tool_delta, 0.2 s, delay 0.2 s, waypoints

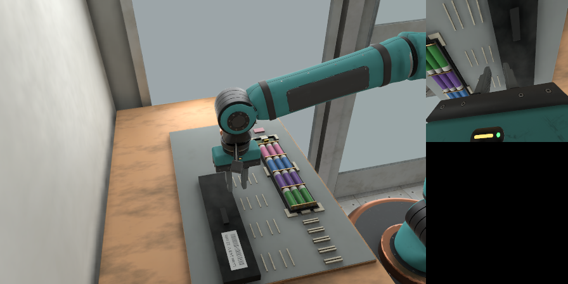R 29 580 610, 1 100 0, -98 1 -19, 27. Camera 648, -3 58 81, 100 6 0

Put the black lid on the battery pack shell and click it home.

R567549503499501500500
